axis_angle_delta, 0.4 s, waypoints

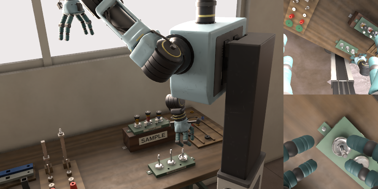R 170 -116 84, -26 -6 -96, -24 97 1, 35, tips 19 -26 110, 19 25 110, -19 26 110, -19 -26 111. L 559 116 606, 0 0 -100, 0 -100 0, 112, tips 19 66 131, 19 -66 131, -19 -66 131, -19 66 131. Base. Camera -323 847 777, 57 -73 -37, -80 -59 -5

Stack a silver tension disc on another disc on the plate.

right position: 7.7 -13.7 4.1; rotation: -0.06 0.17 -0.98 11.7; gripper: 3.6; thumb: 0.0 0.0 0.0; index: 0.0 0.0 0.0; middle: 0.0 0.0 -0.1; ring: 0.0 0.0 0.0
left position: 0.0 -0.1 0.0; rotation: 0.89 -0.45 -0.06 0.1
base: 0.0 0.0 0.0
